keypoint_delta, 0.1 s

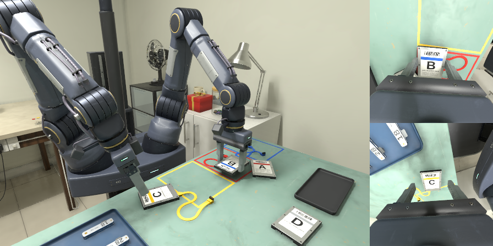R -125 341 497, 31 94 14, -40 0 92, 84. L 142 373 630, 0 100 0, -71 0 71, 69. Camera 1262, -1 35 94, 100 1 0

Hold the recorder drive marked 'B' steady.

L470500494518499502484499499
